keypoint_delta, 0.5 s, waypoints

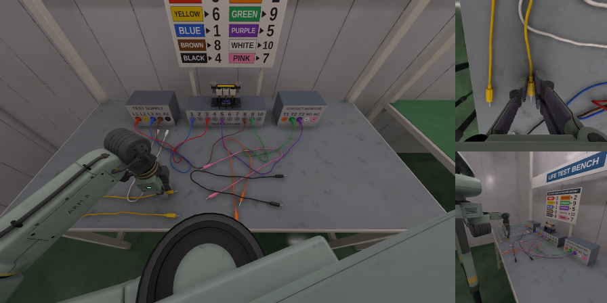R -223 507 219, 0 100 0, -14 0 99, 13. Base. Head -18 52. Camera 526, 0 79 62, 100 0 0

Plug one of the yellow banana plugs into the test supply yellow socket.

R500495500498501512502501487 B500500500
